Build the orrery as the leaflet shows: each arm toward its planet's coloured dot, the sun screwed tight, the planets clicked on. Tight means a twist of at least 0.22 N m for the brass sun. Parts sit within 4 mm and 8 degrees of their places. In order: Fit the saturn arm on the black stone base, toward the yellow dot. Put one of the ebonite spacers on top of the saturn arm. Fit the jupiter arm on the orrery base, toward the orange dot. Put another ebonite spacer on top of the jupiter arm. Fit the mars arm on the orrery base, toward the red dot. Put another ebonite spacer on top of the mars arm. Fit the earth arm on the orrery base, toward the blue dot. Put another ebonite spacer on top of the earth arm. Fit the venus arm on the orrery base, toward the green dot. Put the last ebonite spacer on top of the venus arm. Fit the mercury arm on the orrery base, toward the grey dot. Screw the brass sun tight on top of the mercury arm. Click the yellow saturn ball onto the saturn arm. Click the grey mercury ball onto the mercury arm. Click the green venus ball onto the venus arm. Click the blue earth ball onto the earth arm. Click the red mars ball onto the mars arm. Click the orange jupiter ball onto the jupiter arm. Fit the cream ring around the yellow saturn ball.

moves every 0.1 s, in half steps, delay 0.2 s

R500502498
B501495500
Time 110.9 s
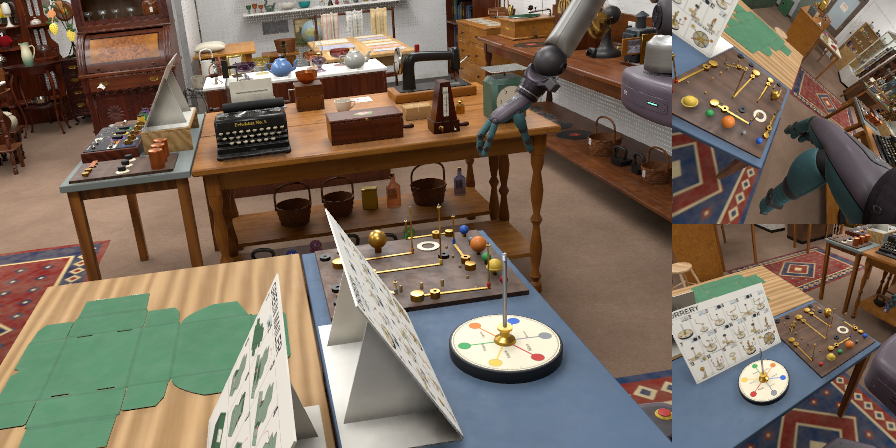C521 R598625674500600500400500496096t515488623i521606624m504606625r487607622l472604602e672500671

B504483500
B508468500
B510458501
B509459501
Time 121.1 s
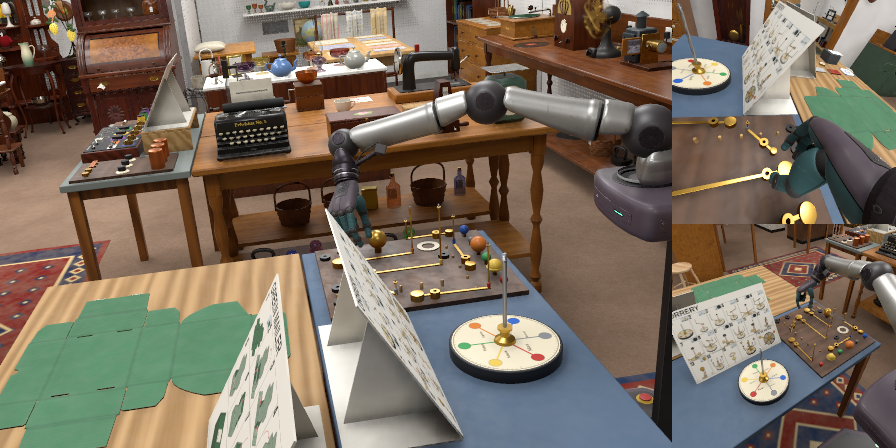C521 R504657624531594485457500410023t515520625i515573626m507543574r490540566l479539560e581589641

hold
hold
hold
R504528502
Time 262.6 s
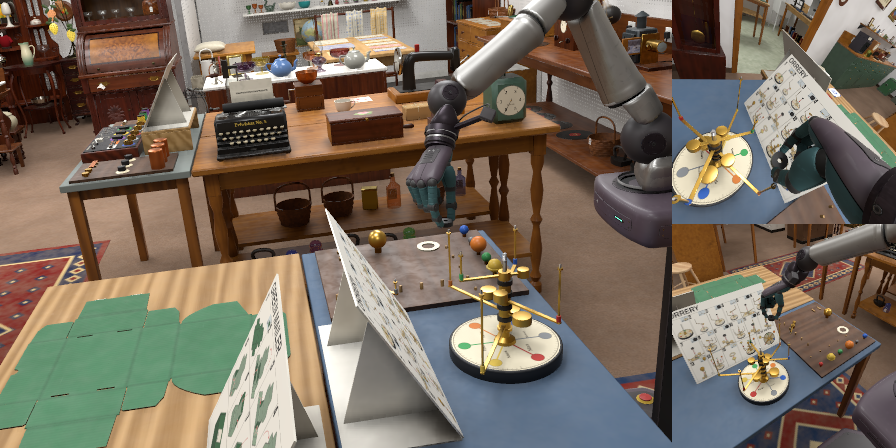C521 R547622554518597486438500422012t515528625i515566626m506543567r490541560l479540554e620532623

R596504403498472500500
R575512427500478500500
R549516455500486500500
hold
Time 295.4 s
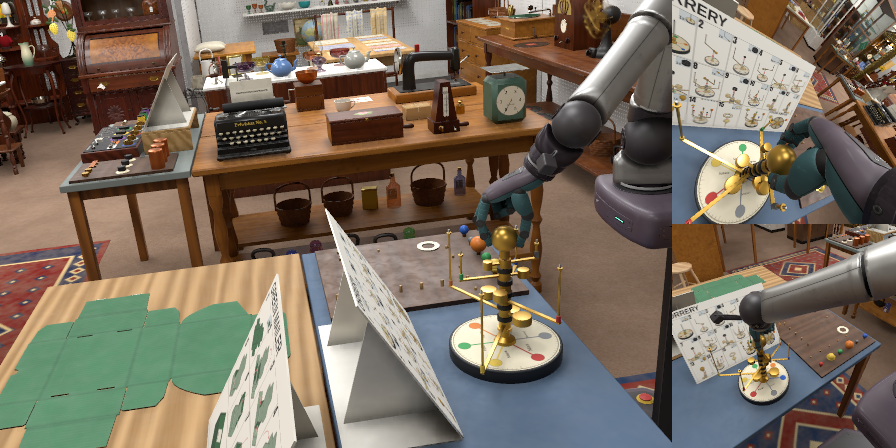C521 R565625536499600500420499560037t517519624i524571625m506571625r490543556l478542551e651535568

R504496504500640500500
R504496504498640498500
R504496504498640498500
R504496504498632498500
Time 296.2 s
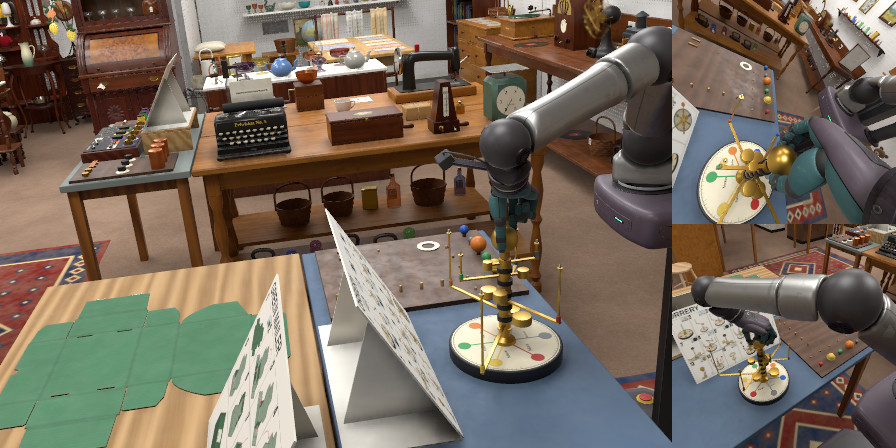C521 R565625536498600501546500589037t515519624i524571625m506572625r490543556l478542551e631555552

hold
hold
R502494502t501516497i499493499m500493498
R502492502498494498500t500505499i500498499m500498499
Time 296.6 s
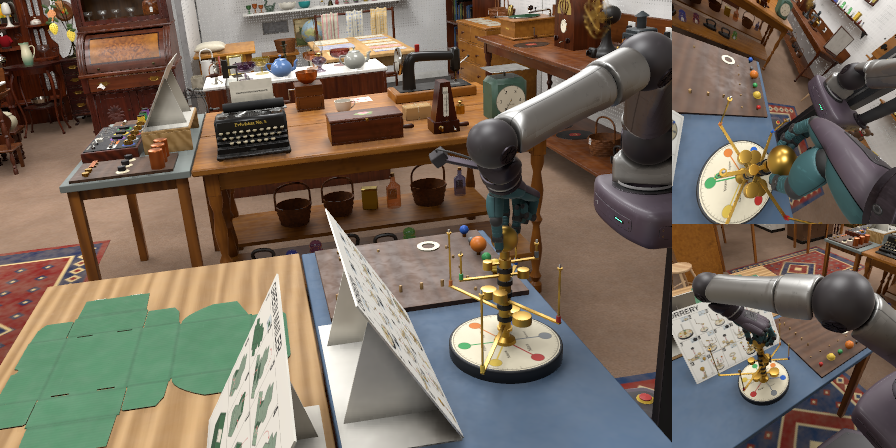C521 R565625536499600501552500586037t515519624i524571625m506572625r490543556l478542551e630556552

R502492504498458498500t500499500i500501500m500501500
R502492504498416500500t500497500i500503500m500503500
R502492504500380500500t500495500i500504500m500505500
R502498502500364500500t499492500i500511500m500510500r500498504l500500503
R500502500502356500500i500509500r500499503l500499503
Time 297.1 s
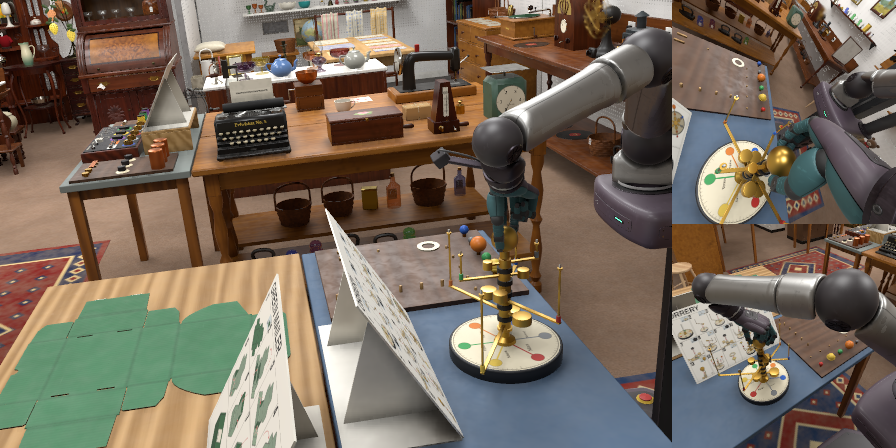C521 R565624536499600499530501595044t516515625i524574625m506575625r490543556l478542551e636551553

R500502500502354500500t500497500m501505500r500498507l501498506
R502502500500354500500t500501500i500501500r500500504
R504502500500354500500r500500504l500500503
R504504500500354500500r500500502l500500502
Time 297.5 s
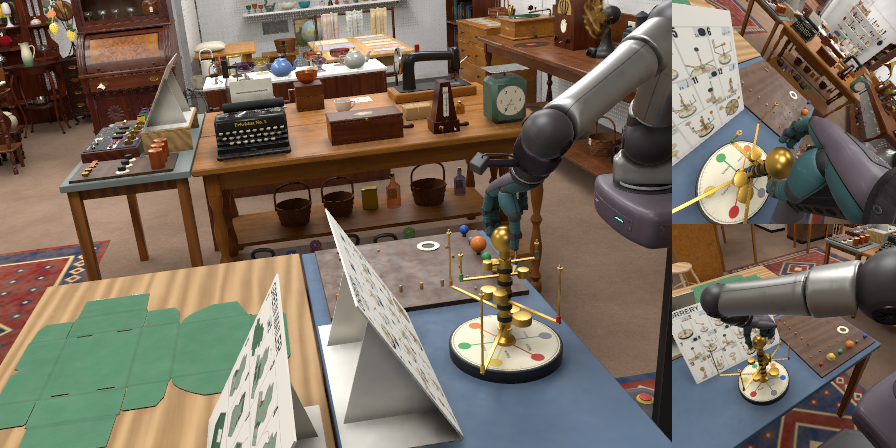C521 R565624536500600499457501590059t515509625i524583625m506583625r490541561l478540556e648539563

R504504498500354502500r500500502
R504504498500358502500
R506502498498362502500r500500501l501500501
R506502500498378500500r500499501
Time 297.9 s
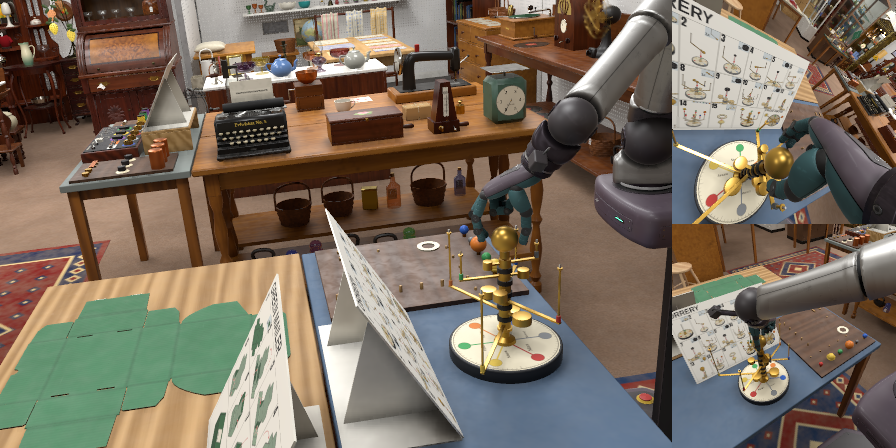C521 R565624536501600500406501534058t515511625i524583625m507583625r490541564l478540558e652529580

R504500502498396502500
R502500502498410502500r500499501
R502498502498418502500
R500498502496422502500
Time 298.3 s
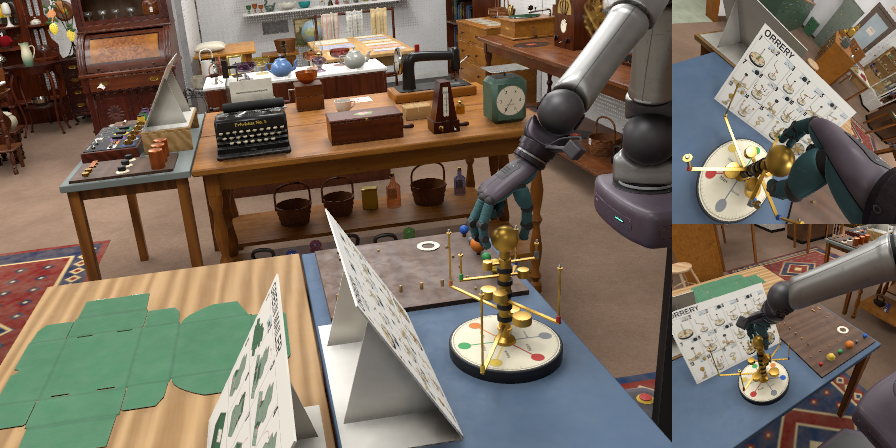C521 R565625536502600501406502465058t515511625i524583625m507583625r490540566l479540559e648525593

R500498502496424500500
R500500502496424500500
R502500500498418500500
R502498500498404500500
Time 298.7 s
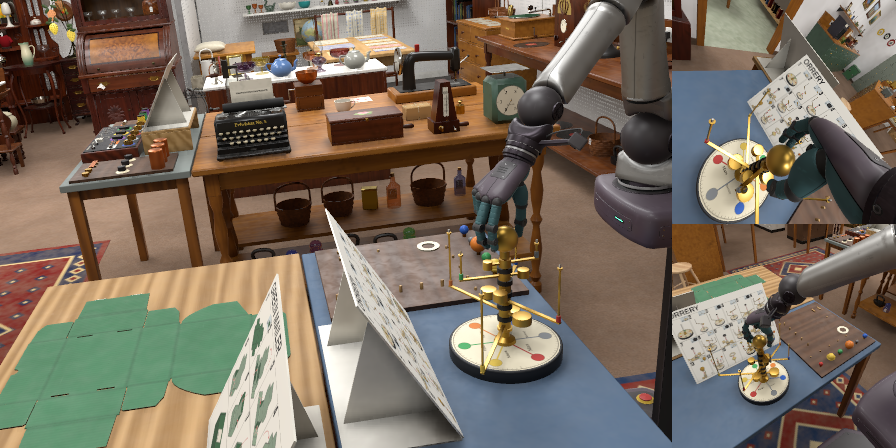C521 R565624536501600501425502434058t515511625i524583625m507583625r490540566l479540559e640525603

R502496500496390500500
R500496500496376498500
R500496500494366498500
R502498502496358498500
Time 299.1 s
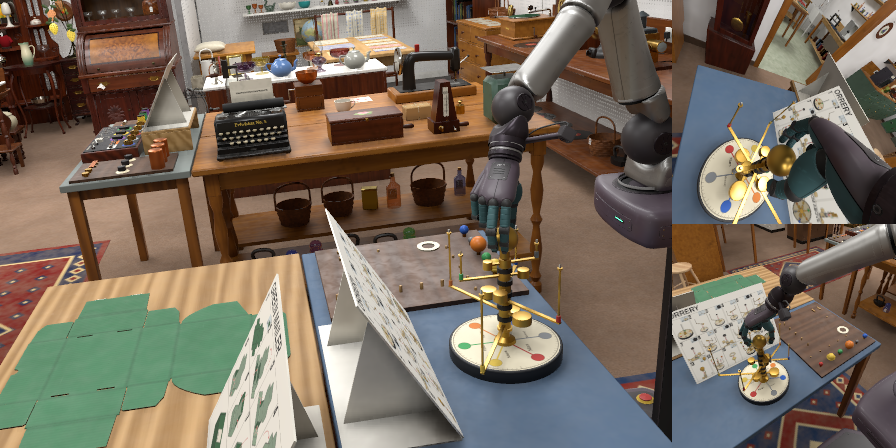C521 R566625536501600503467503406058t515511625i524583625m507583625r490540566l479540559e626529613

R502498504496356498500
R502500504498356498500
R500500506498356498500
R502502504500356498500
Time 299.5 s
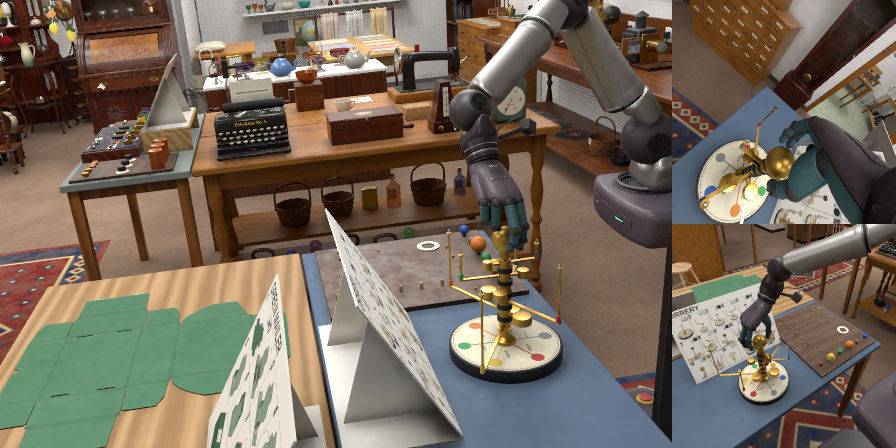C521 R566624535499600501540501409058t515511625i524583625m507583625r490540566l479540559e607540615

R502502506500356498500
R502504504502356498500
R502502504502364498500
R502502504502400498500
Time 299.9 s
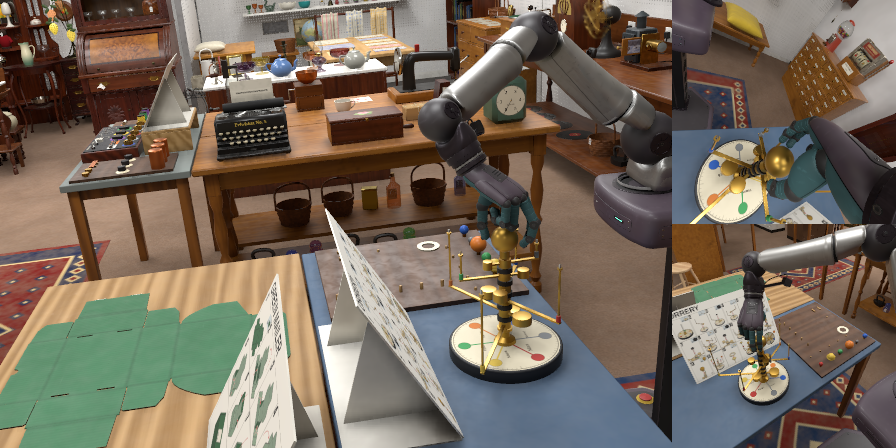C521 R566624535499600500593501463058t515511625i524583625m507583625r490540566l479540559e594554606

R502502502502442498500
hold
R502502502502492500500
R502500502
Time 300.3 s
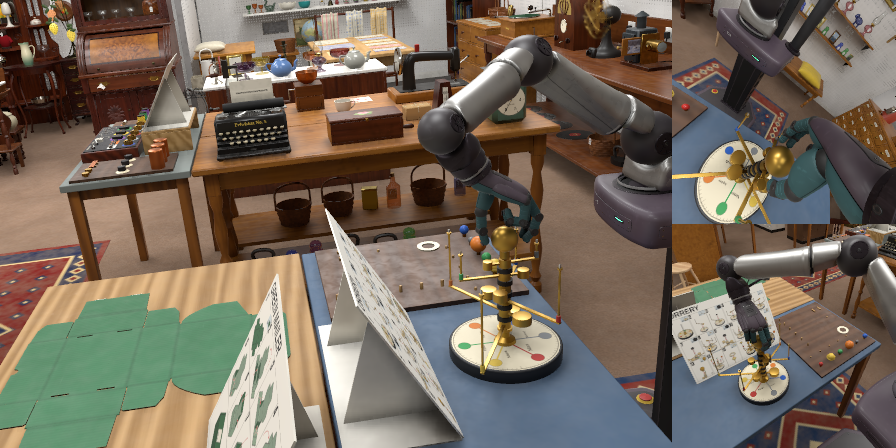C521 R566624536500600500599500514058t515511625i524583625m507583625r490540566l479540559e591560597

hold
Rt500505500i500495500m500495500
hold
Ri500495500m500495500
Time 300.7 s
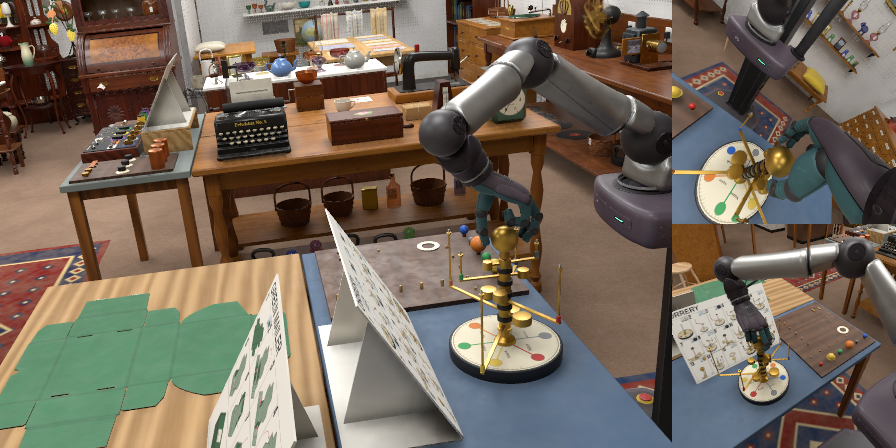C521 R565624536500600500599500516057t515511625i524583625m507583625r490540566l479540559e591560596

Rt500504500i500495500m500495500
Rt500504500i500495500m500495500
Rt500504500i500495500m500495500
Rt500499500i500498500m500499500
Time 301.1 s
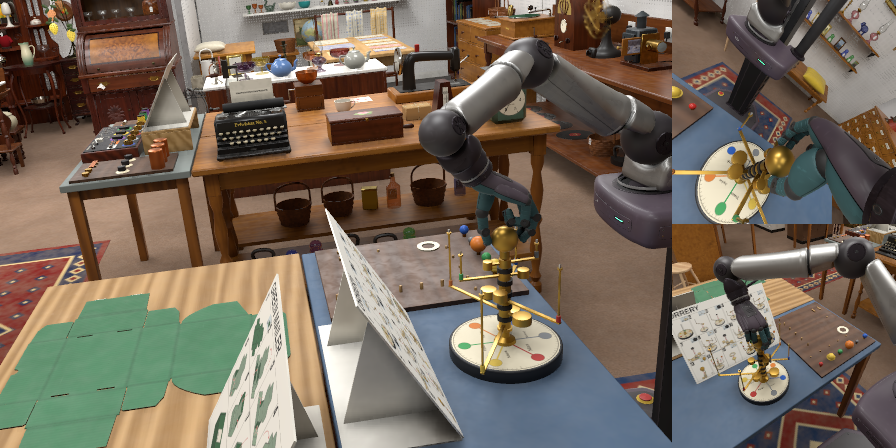C521 R565624536500600501599500516046t515516625i524576625m507576625r490540566l479540559e591560596

Rt501508499i499496500m500496499r500500499
Rt501517497i499493499m499493498r500500497l500500498
Rt502523495i498490498m499490497
R502502502500506500500i499490497r500500497l501500497
R502502502500542502500t502523495i499487497m500488496r500500497
R504500502500584502500m500488497l501501498
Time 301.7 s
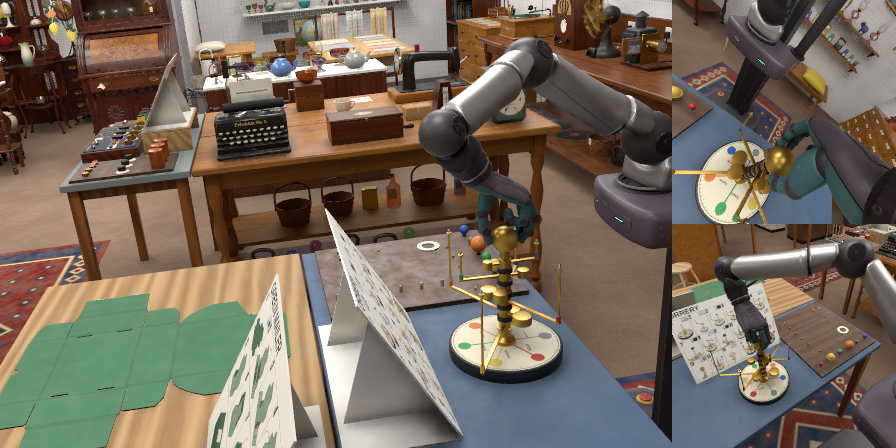C521 R565624536500600501599500516041t515518624i524574626m506574625r490540563l478540557e591560596

R502500502500618500500r500500497l500500498
R502500502500634500500i498488498l500500498
R502500502498640498500t502523495r500501497l500500498
R502500502498644500500
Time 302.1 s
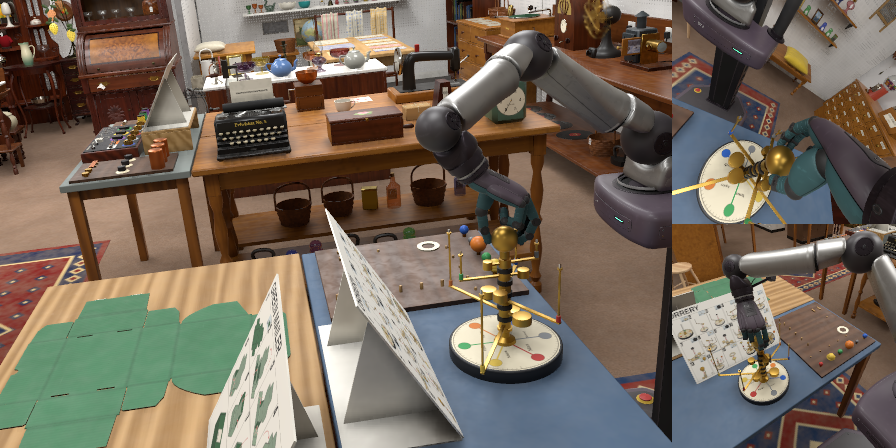C521 R565624536499600501594501466040t515518624i525573625m506574625r490540560l479540554e594553606

R502500502498644500500r500501498l500501498e598406553
R500500502498644500500
R500500502498644500500
R500500502498644500500r500501499l500501499
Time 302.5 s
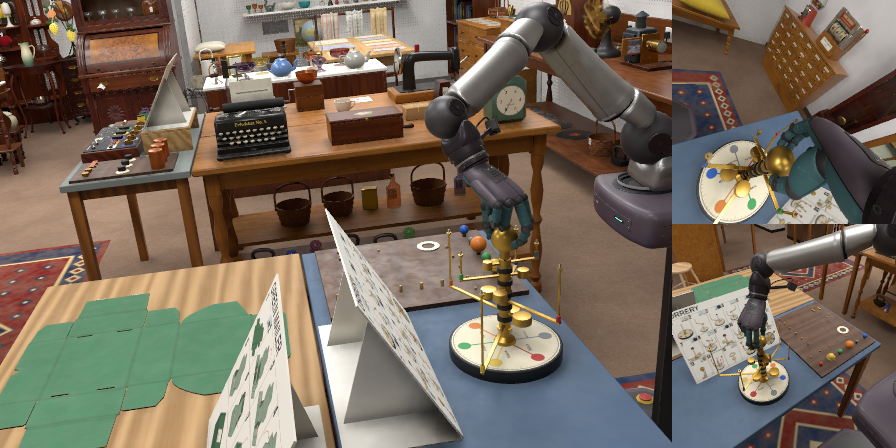C521 R566624535500600502552501415040t514518624i524573625m506573625r490541558l478541552e607540616

R500502504498640502500
R500502504500634502500
R500502504498618502500t503523495r500501499
R500500504498602502500
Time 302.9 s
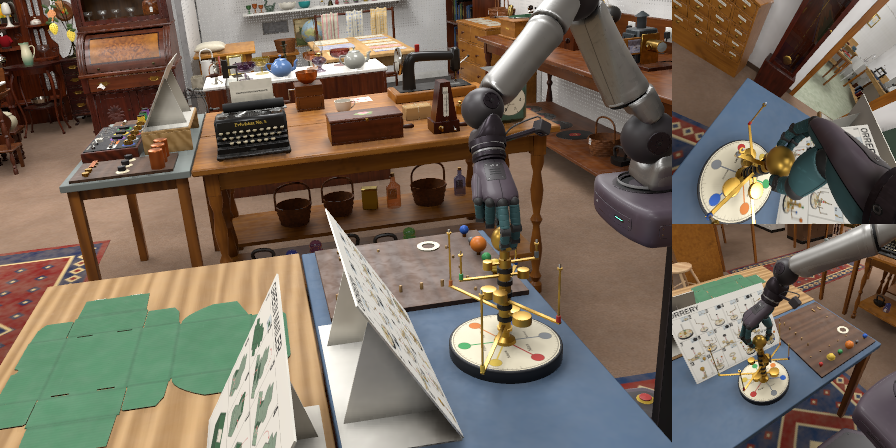C521 R565624535502600501479502402040t514518624i524573625m506573625r490542557l478542551e626528613

R500500504498586502500
R502500502498580502500
R502500502500576502500
R502500502500576502500
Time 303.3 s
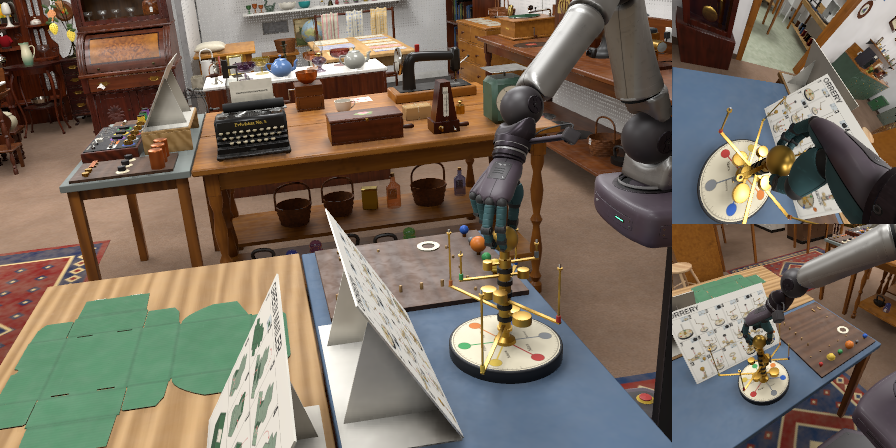C521 R565625535502600501430502428040t515518624i524573626m506573625r490542556l478542551e639524603

R502500502500576502500
R500500504500584502500
R500500504500598504500
R500500504502614504500
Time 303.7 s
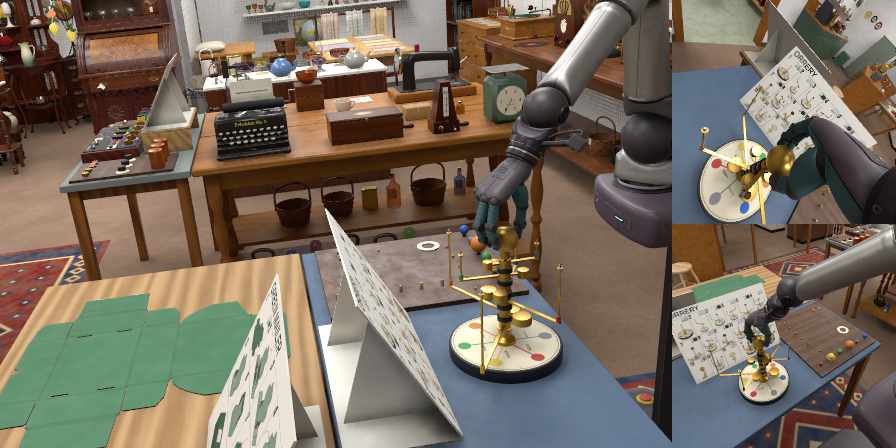C521 R565625535502600500408502462040t514518624i524573626m506573625r490542556l478542551e648524593

R500498504502628504500
R500498504502638504500
R500498504502642502500
R502500504502642502500
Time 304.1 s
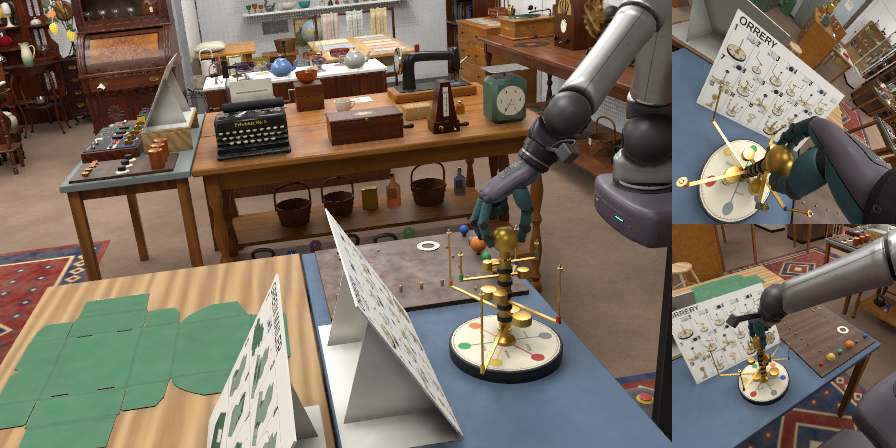C521 R565624536502600499402502521040t515518624i524573626m506573625r490542556l478542551e652529579

R502500504502642502500
R502500504502642500500
R502500504502644500500
R502500504502644500500
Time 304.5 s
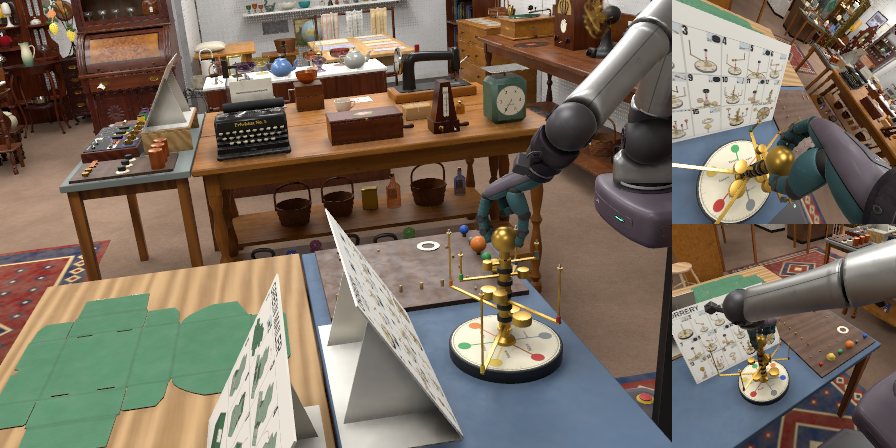C521 R565624536500600499444501583040t515518624i524572626m506573626r490542556l478542551e648539562

R504500504502644498500
R504500504500632498500
R502500504500596498500
hold
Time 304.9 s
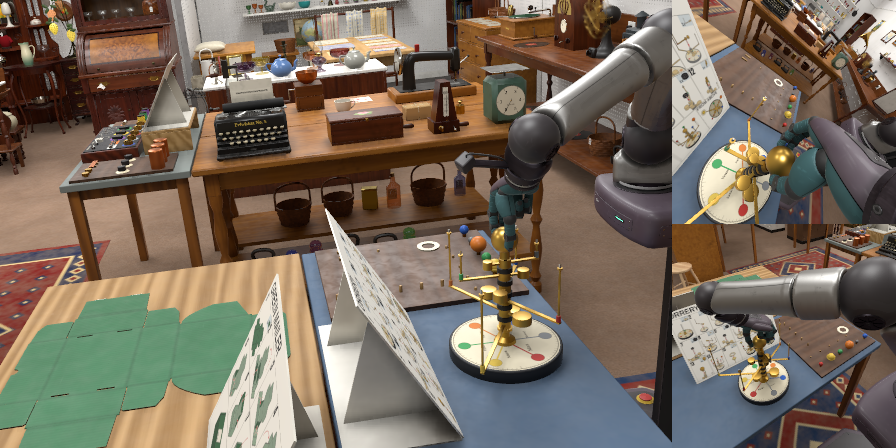C521 R565625536498600500518501598040t514518624i524572626m506573626r490542556l478542551e635552552

hold
hold
hold
hold
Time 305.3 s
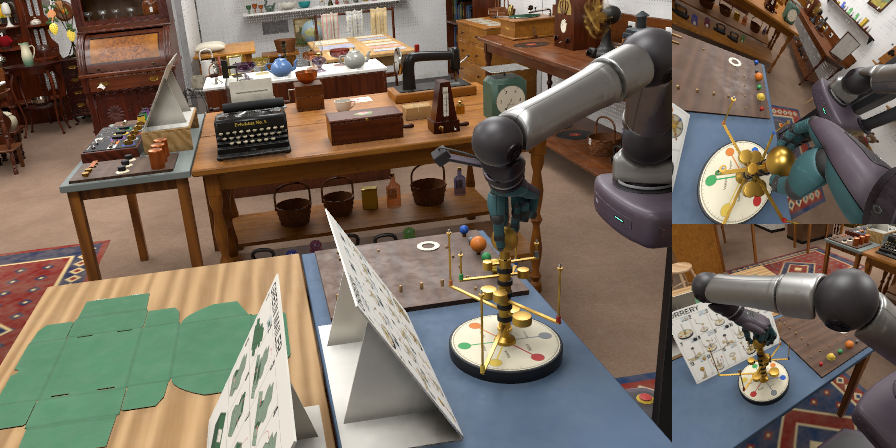C521 R565625536498600500548501588040t514518624i524572626m506573626r490542556l478542551e631555552

Rt503516497i498492498m500493497
Rt501505500i500498500m500498500
R502498504500500498500t500499500i500501500m500501500
Rt500497500i500504500m500503500
R502500502t500496500i500507500m500506500
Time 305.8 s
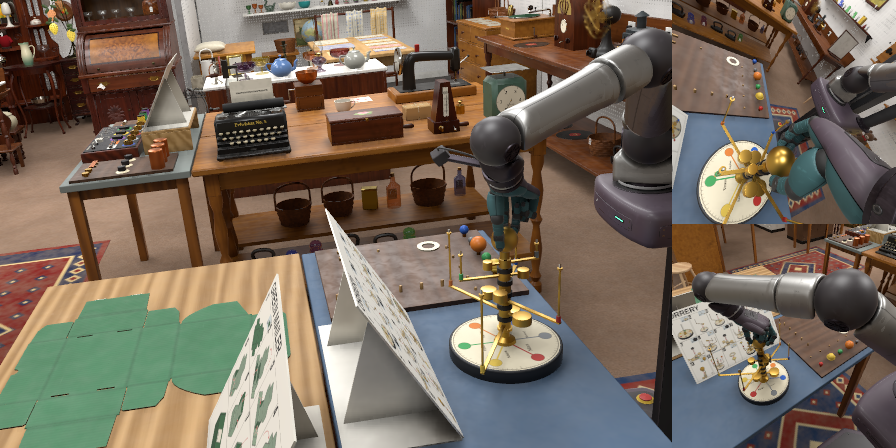C521 R565624536499600500548501588043t514516625i524573626m506574626r490542556l478542551e631555552

Rt501493500i500510500m500510500r500498503l500500503
Ri500507500m500507500r500498506l501498505
Rt501498500r500499505l500499503
R502500502500490500500t501501500r500500503l501498504
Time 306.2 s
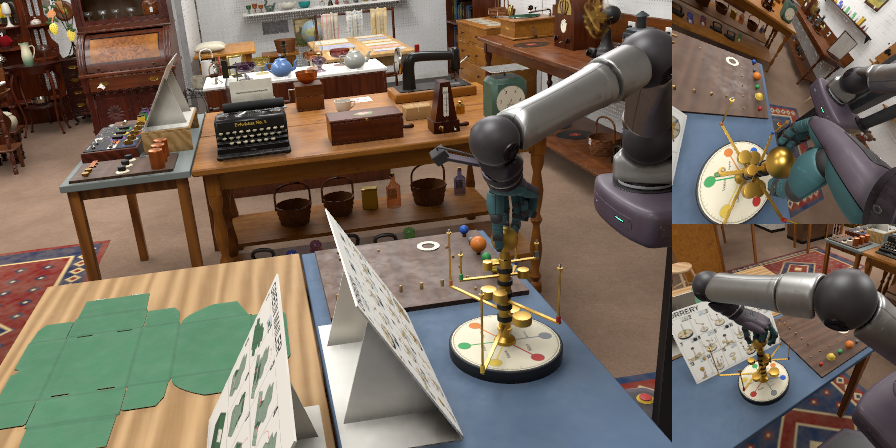C521 R565624536499600500548500588058t514510625i524583626m506583626r490541559l478541554e630555552

R502500502500452500500r500500502l501499504
R502500502500410500500r500500502l501499503
R502500502500378500500r500500502l500500502
R502500502500362500500r500500502
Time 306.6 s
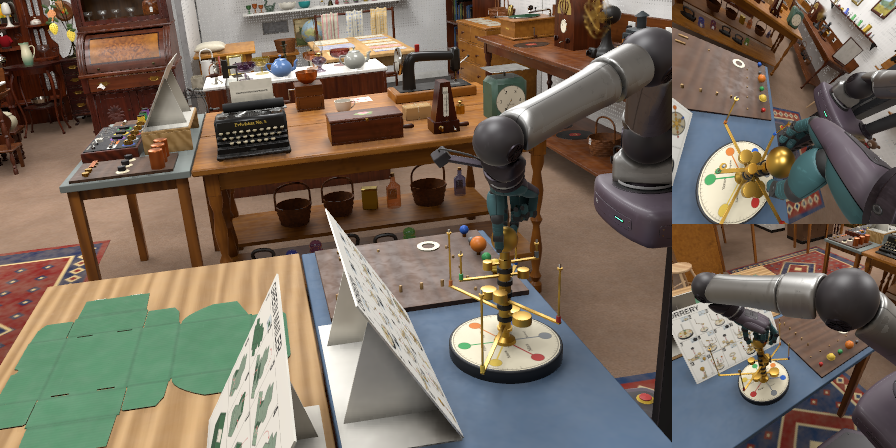C521 R565624536499600500531500595058t515510624i524583626m506583626r490540563l479539558e634553552

R500500502500358500500r500500502l500500501
R500500502500354500500r500500502
R502500500500354500500
R504500500500354502500
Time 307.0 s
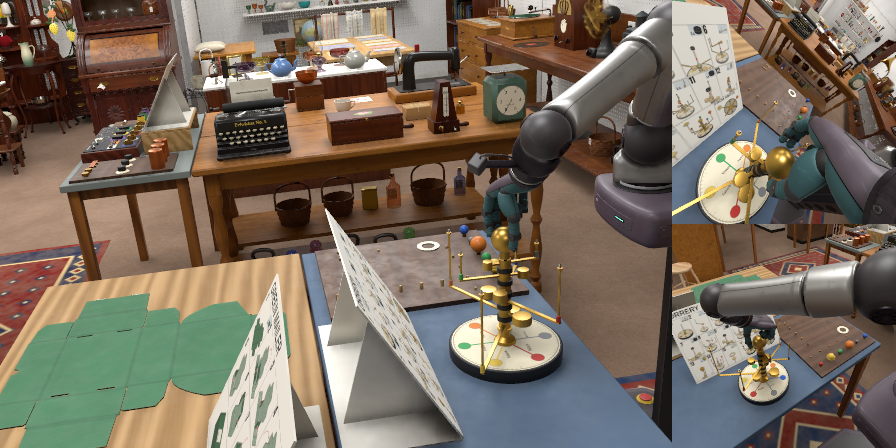C521 R565624536500600499459501591058t515510625i524583626m506583626r490540565l479539559e646541560

R504502500500354502500
R506502500500356502500
R506502500500364502500
R504500500498372502500
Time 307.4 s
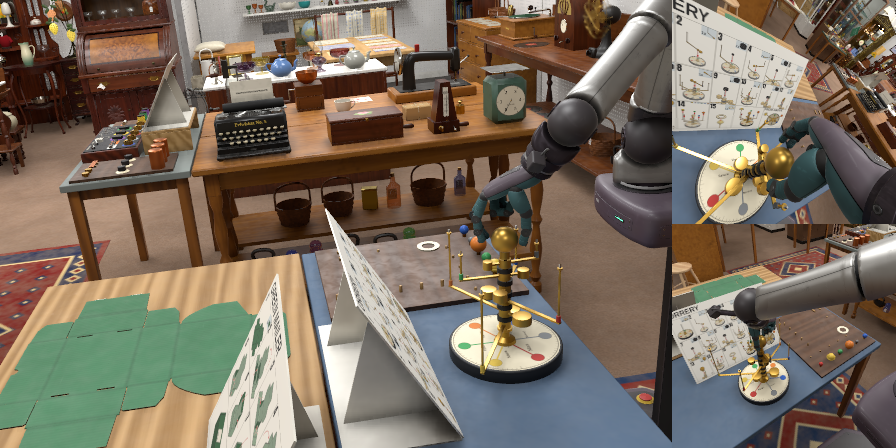C521 R565624536501600499407502536058t515510625i524583626m506583626r490540566l479539560e652530577

R504500500498386502500
R502498502498400502500
R502498502498414502500
R500498502498420502500
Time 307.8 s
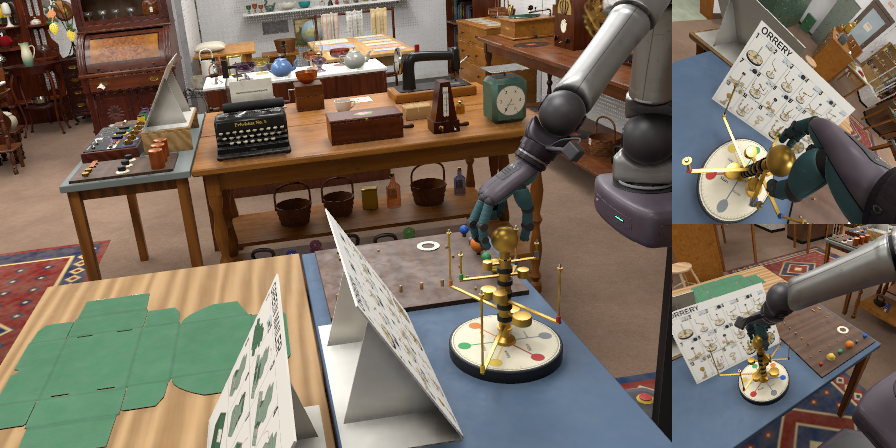C521 R565625536502600501404502473058t515510625i524583626m506583626r490540566l479539560e649525591

R500498502498424502500
R500498504496424502500
R500496502496424500500
R500498502498420500500
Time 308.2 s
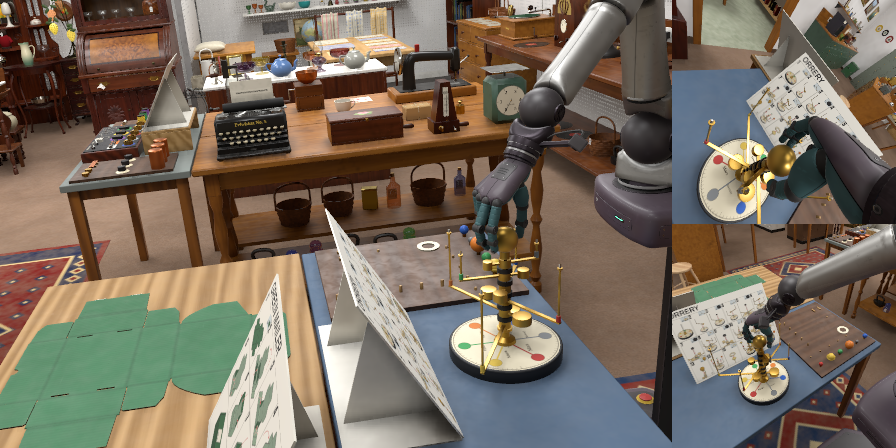C521 R565625535501600501423502436058t515510625i524583626m506583626r490540566l479539560e641524601

R500498500498406500500
R500498500496388498500
R502496500496370498500e384552558
R500496502496360498500
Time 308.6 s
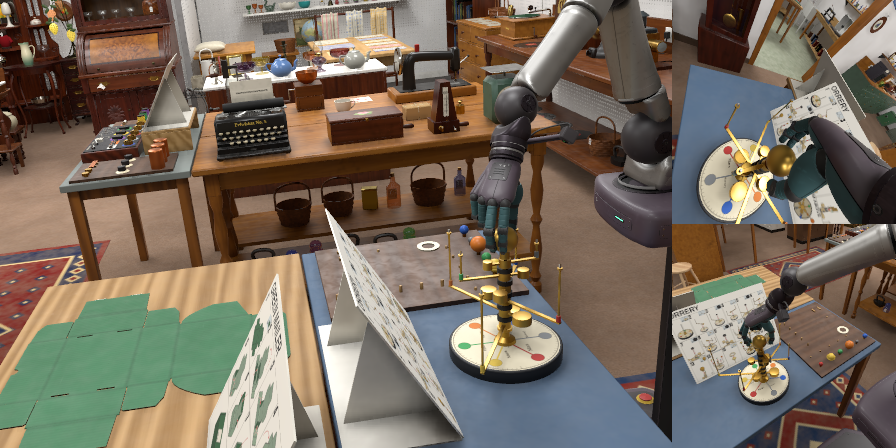C521 R566625535501600502462503408058t515510625i524583626m506583626r490540566l479539560e629527611

R502496502496356498500
R502498504496356498500
R502500506498356498500
R500502506500356498500
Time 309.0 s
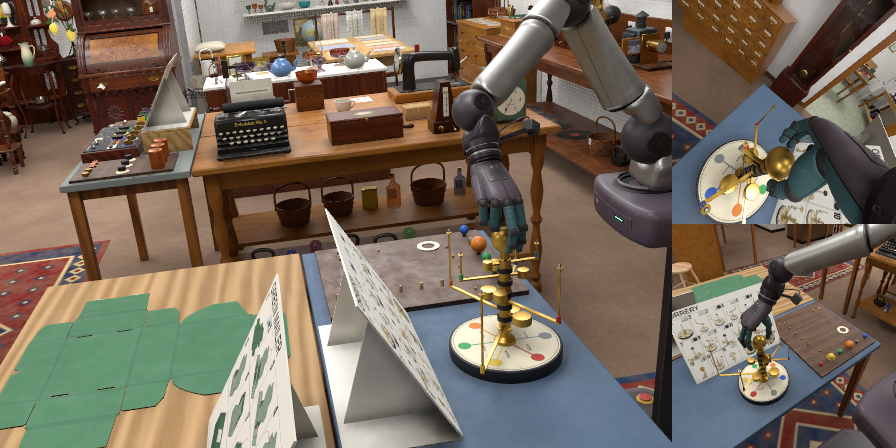C521 R566624535500600501536501407058t515510625i524583626m506583626r490540566l479539560e610538616

R500502506500356498500
R500502506502356498500
R502502506502356498500i500499500
R502502506504360500500
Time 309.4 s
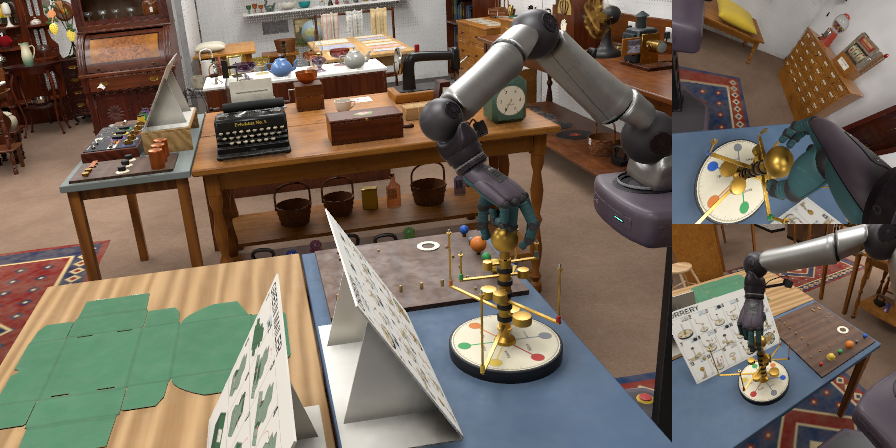C521 R565624535499600500591501458058t515510625i524583626m506583626r490540566l479539560e595552608

R502502504504394498500
hold
hold
R502500504502490500500
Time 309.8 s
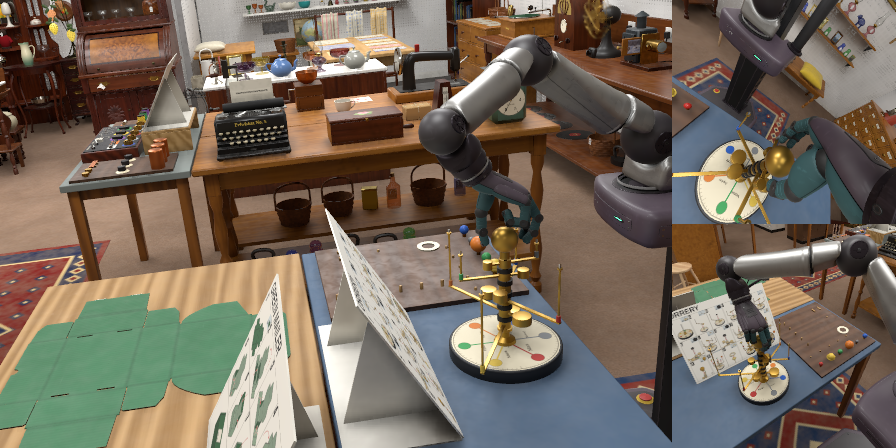C521 R566624535500600500598500519057t515510625i524583626m506583626r490540566l479539560e591560596

hold
hold
hold
Rt500505500i500496500m500495500
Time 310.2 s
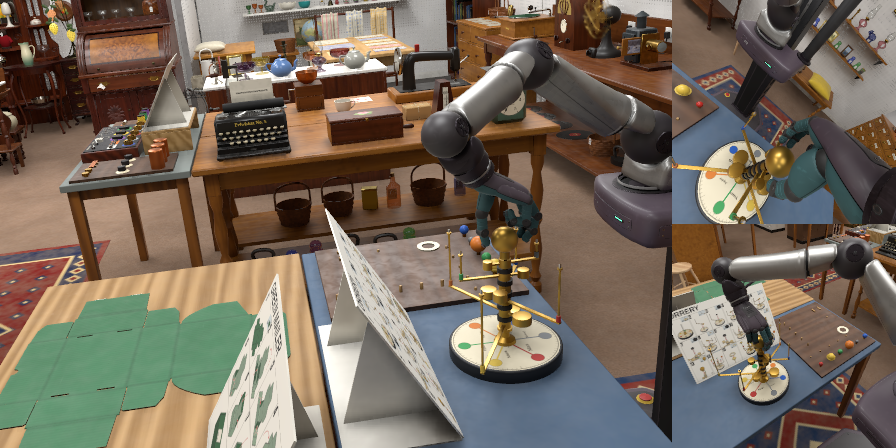C521 R566624536500600501597500523057t515510625i524583626m506583626r490540566l479539560e591560595

Ri500495500
Ri500495500m500494500
Rt500504500i500495500m500494500
Rt500504500i500494500m500494500
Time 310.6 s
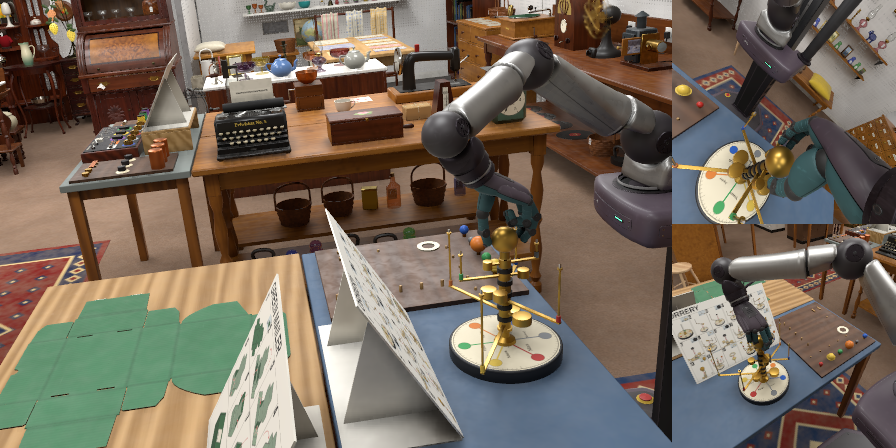C521 R566624536500600501597500523049t515515625i524578626m506578626r490540566l479539560e591560595

Rt500499500i500494500m501494500
Ri500497500m501499500
Rt500508499i499496499m500496498l500500499
Rt501518497i499493498m499493497r500500497l500500497
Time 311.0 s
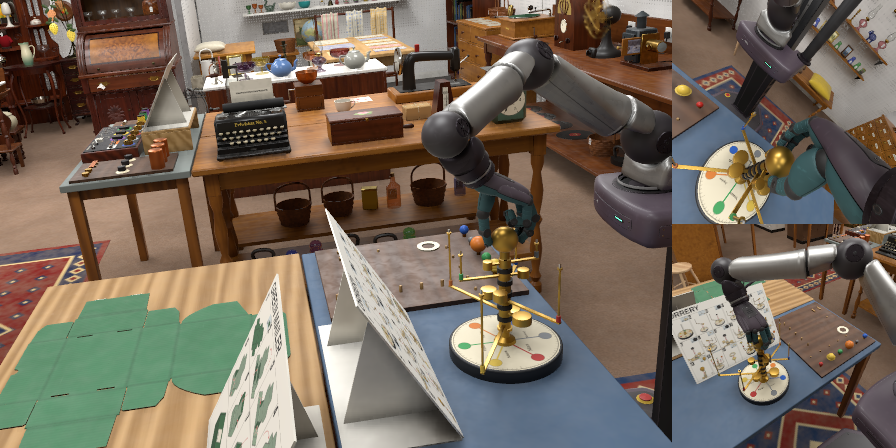C521 R566624536500600501597500523045t515514625i524574626m507574626r490540566l479539560e591560595

Rt501523495i498489497m499489496l501500497
R502500502500506500500
R502500502498540500500t501521496i499487498m500487497r500500497l501501498
R502500502498582500500l500500498
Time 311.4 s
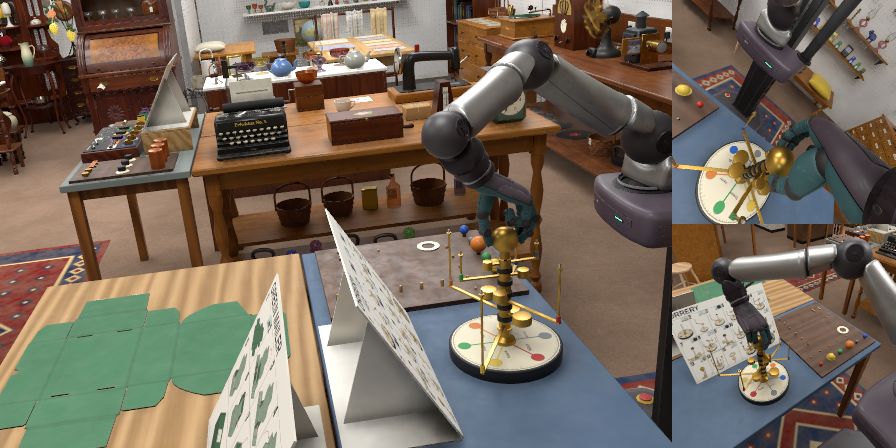C521 R565624536500600501597500523041t515517624i524573625m506574625r490540563l479539557e591560595

R502500502498616500500r500500497l500500498
R502500502500636500500t502522496i498488497m500488496r500500497l500500498
R500500500500642500500e560422584
R500500500498646500500r499501497l500501498
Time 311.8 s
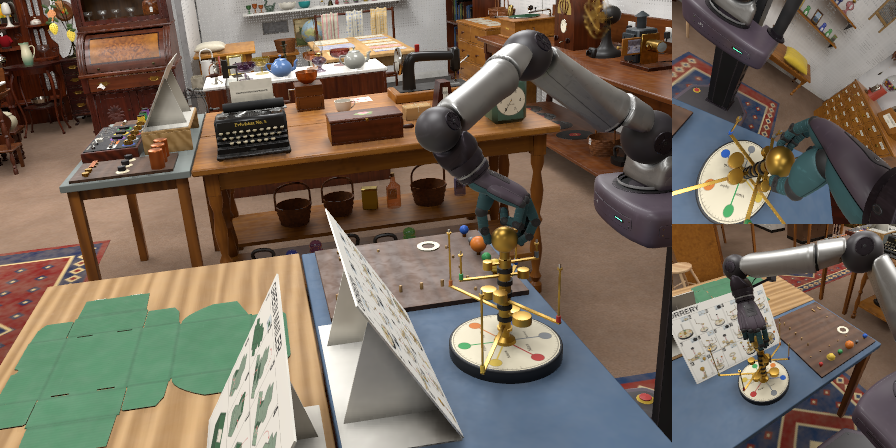C521 R566624536499600501596501473041t514517624i525572626m506573626r491540560l479540554e593554605

R500500502498646500500
R500500502498646500500
R498500504498646500500m500489497r500501499l500501499
R498500504498646500500
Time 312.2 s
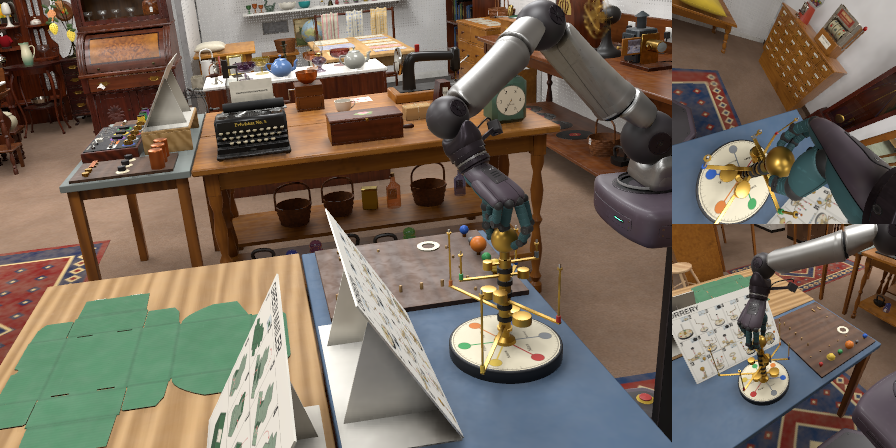C521 R566624535500600502550501413041t514517624i524572625m506572625r490541557l479541552e606541615

R500500504498642500500
R500502506498638502500t503523495r500501499
R500502506498622502500
R500500506498604502500
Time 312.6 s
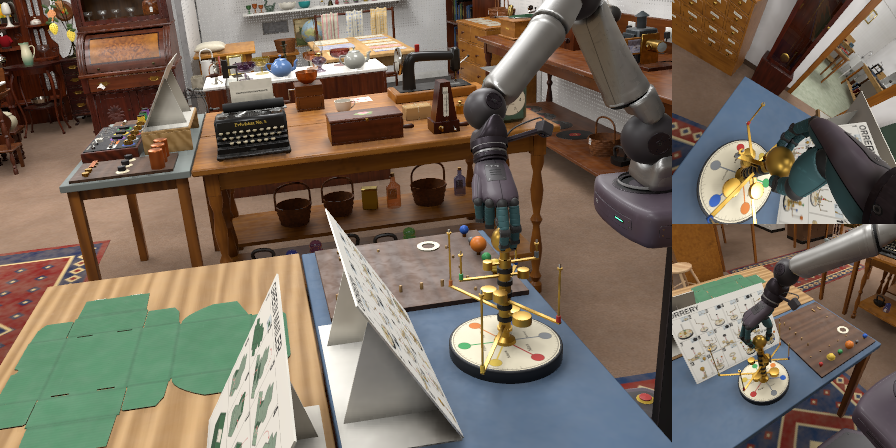C521 R565625535501600502467502406040t514517624i524572625m506573626r490542556l478541551e625529613

R500500504498588502500
R502500504498578502500
R502500504500574502500
R502500504500574502500
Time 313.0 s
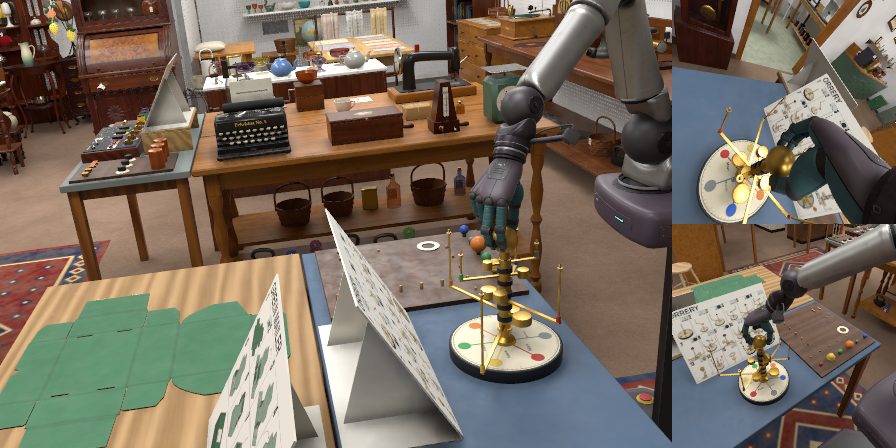C521 R565625535502600501430502429040t515518624i525573625m506573626r490542556l478541551e638525604

R502500504500574502500
R502500504500576502500
R502500504500588502500
R502500504502604502500
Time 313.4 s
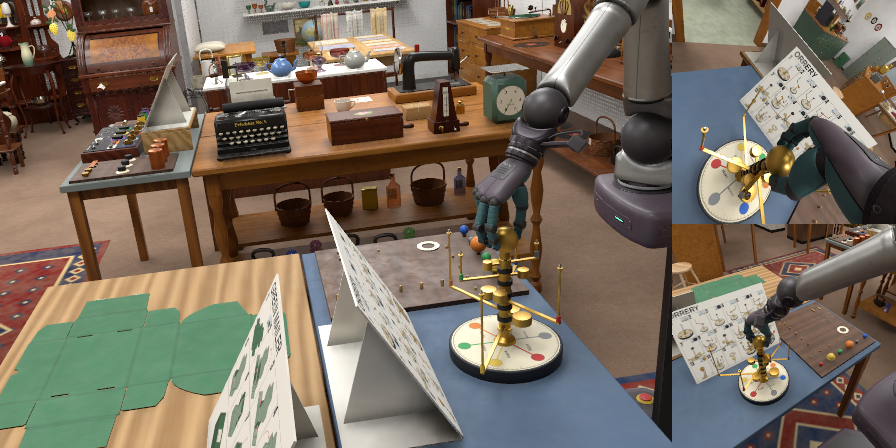C521 R565625535502600499406502466040t515518624i525573625m506573626r490542556l478541551e647524595

R500500504502620504500e537530395
R500500504502632504500
R502500504502640504500
R502500504502644502500
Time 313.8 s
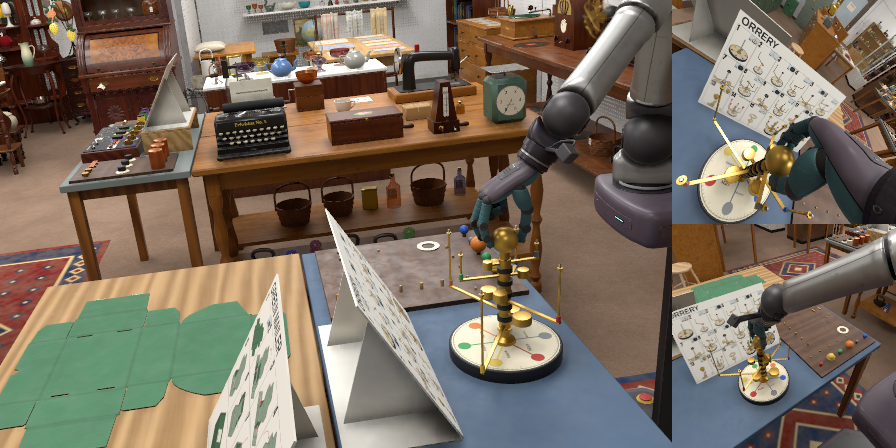C521 R565625536502600499402502519040t515517624i525573625m506573626r490542556l478541551e652528581

R502500504502646502500
R502500504502646500500
R504500502502646500500
R504500502502644498500
